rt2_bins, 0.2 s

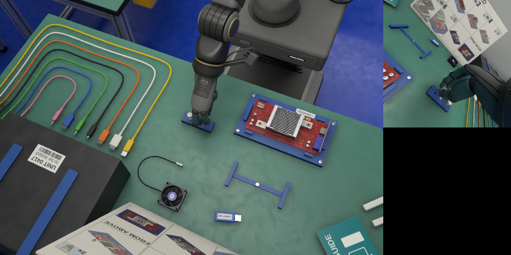R 507 -16 52, -1 0 -100, 100 -1 -1, 4, tips 13 31 104, 20 46 105, 5 49 105. Base. Camera 845 165 801, -36 -24 -90, -41 91 -8

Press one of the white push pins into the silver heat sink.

0 120 150 137 128 128 128 255 129 129 127 127 127 128 128 128 128 128 128 128
